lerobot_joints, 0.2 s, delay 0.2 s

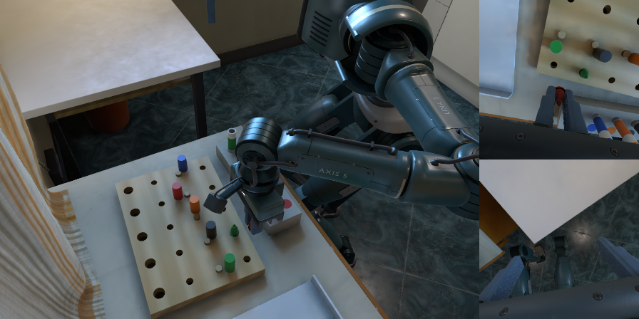R joints 109 51 -90 119 -73 97 -111, 372 -187 222, 0 0 -100, 0 -100 0, 110. L joints 91 99 -90 119 90 -91 41, 313 454 119, 1 0 -100, 36 -93 0, 13. Torso joints 247. Base. Camera 375 849 727, -6 -67 -74, -100 7 1
{"right_j1.pos": 108.6, "right_j2.pos": 51.1, "right_j3.pos": -90.0, "right_j4.pos": 119.3, "right_j5.pos": -72.7, "right_j6.pos": 96.8, "right_j7.pos": -110.8, "right_grip.pos": 100, "left_j1.pos": 91.0, "left_j2.pos": 98.5, "left_j3.pos": -90.0, "left_j4.pos": 118.8, "left_j5.pos": 90.3, "left_j6.pos": -90.7, "left_j7.pos": 41.2, "left_grip.pos": 12, "t1.pos": 247.1, "forward.pos": 0.0, "left.pos": 0.0, "turn_left.pos": 0.0}

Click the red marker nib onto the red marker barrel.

{"right_j1.pos": 108.7, "right_j2.pos": 51.1, "right_j3.pos": -89.9, "right_j4.pos": 119.2, "right_j5.pos": -72.5, "right_j6.pos": 96.9, "right_j7.pos": -110.8, "right_grip.pos": 100, "left_j1.pos": 95.6, "left_j2.pos": 100.6, "left_j3.pos": -87.5, "left_j4.pos": 134.2, "left_j5.pos": 95.1, "left_j6.pos": -96.4, "left_j7.pos": 54.9, "left_grip.pos": 7, "t1.pos": 245.7, "forward.pos": -0.1, "left.pos": 0.0, "turn_left.pos": 0.0}
